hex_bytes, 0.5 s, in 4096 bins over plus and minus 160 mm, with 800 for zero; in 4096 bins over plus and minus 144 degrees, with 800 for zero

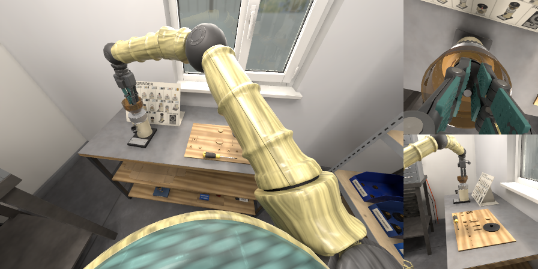R -390 398 686, 0 100 1, 98 1 -18, 13. Camera 666, 0 70 71, 100 0 0

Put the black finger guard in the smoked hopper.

7F5801860800800800EB1
